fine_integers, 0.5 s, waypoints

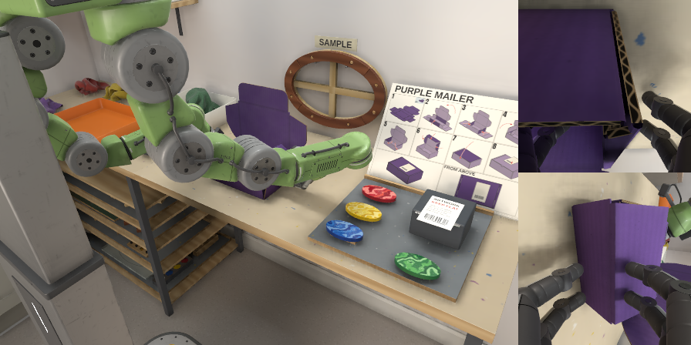R 535 -140 71, 3 85 -52, 0 52 85, 45, tips 19 -30 146, 18 30 146, -18 30 146, -18 -30 147. L 539 114 29, 55 2 -83, 1 100 4, 80, tips 18 48 147, 18 -48 146, -18 -48 147, -18 47 146. Base. Camera -287 -741 682, 65 57 -51, 63 -78 -7
53538,-14024,7077,202,27209,15227,4473,1854,-3026,14644,1842,3047,14636,-1842,3012,14644,-1842,-3034,14656,53872,11419,2900,300,25532,408,8008,1832,4810,14673,1842,-4798,14593,-1842,-4780,14667,-1842,4734,14648,0,0,0

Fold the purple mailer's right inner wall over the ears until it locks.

54516,-10517,8163,984,27872,10303,4414,1854,-2944,14645,1842,3045,14736,-1842,2958,14706,-1842,-3075,14664,53616,11534,1518,396,25610,861,9070,1835,4829,14671,1842,-5851,14758,-1842,-4821,14622,-1842,4819,14639,-6,3,0
